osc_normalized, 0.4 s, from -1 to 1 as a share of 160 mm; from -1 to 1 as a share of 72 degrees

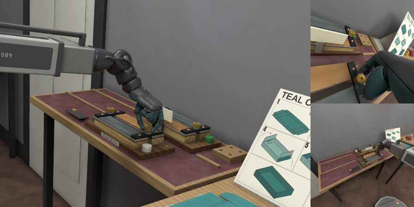R 697 70 78, -1 2 -100, 85 -53 -1, 18, tips 14 31 121, 24 63 123, 6 65 122, -8 28 66, -17 31 57. Base. Camera 200 -1090 527, 39 88 -28, 92 -38 9

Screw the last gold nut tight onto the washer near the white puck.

[0.003, -0.006, -0.006, -0.004, -0.002, -0.656, 0.93, 0.000, 0.000, 0.000, 0.000, 0.000, 0.000, 0.000, 0.000, 0.000, 0.001, 0.007, -0.014, 0.000, 0.000, 0.000, 0.000, 0.000, 0.000]
